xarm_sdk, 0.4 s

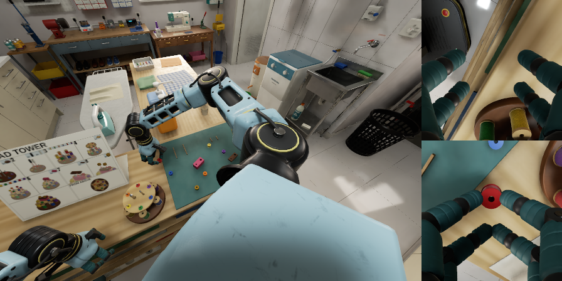R 499 -244 114, 0 0 -100, -16 99 0, 14, tips 19 -15 131, 19 15 131, -19 7 128, -19 -6 128. L 424 107 77, -1 0 -100, 99 -15 -1, 48, tips 19 32 131, 19 -32 131, -19 -32 131, -19 32 131. Base. Head -60 50. Camera 94 -67 684, 32 -55 -77, -86 -51 0
right.set_servo_cartesian([499.0, -244.3, 114.4, -179.8, 0.2, -170.8])
right.set_gripper_position(109)
right.move_thumb(18.7, -15.4, 130.6)
right.move_index(18.6, 15.1, 130.9)
right.move_middle(-18.6, 6.8, 127.6)
right.move_ring(-18.6, -6.1, 127.8)
left.set_servo_cartesian([424.0, 107.2, 76.6, -179.7, 0.0, 81.7])
left.set_gripper_position(366)
left.move_thumb(18.6, 32.0, 131.2)
left.move_index(18.6, -32.3, 131.0)
left.move_middle(-18.6, -31.6, 131.1)
left.move_ring(-18.6, 31.9, 131.0)
base.move(0.0, 0.0, 0.0)
head.move(-59.7, 50.5)

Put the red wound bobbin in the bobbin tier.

right.set_servo_cartesian([504.9, -130.2, 134.2, -179.8, 0.1, -172.6])
right.set_gripper_position(0)
right.move_thumb(18.7, -6.8, 127.6)
right.move_index(18.6, 2.7, 126.5)
right.move_middle(-18.6, 3.4, 126.1)
right.move_ring(-18.6, -2.3, 126.1)
left.set_servo_cartesian([424.0, 107.6, 76.6, -179.7, 0.1, 81.7])
left.set_gripper_position(365)
left.move_thumb(18.6, 32.1, 131.2)
left.move_index(18.6, -32.4, 131.3)
left.move_middle(-18.6, -31.7, 131.4)
left.move_ring(-18.6, 32.5, 131.1)
head.move(-59.6, 50.5)
